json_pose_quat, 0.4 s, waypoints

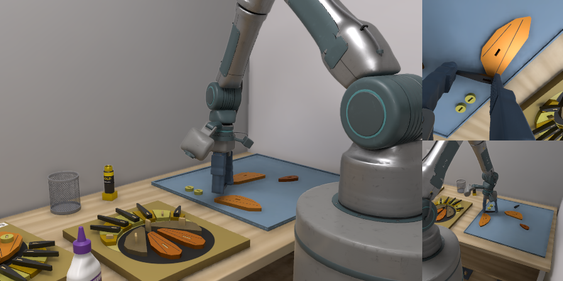R 524 65 41, -7 10 -99, -66 74 12, 67. Base. Camera -544 663 472, 86 -46 -24, -47 -88 0
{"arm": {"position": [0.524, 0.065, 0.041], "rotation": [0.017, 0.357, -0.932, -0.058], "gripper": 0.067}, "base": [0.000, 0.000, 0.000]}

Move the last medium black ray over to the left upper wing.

{"arm": {"position": [0.525, 0.063, 0.034], "rotation": [0.016, 0.357, -0.932, -0.056], "gripper": 0.059}}
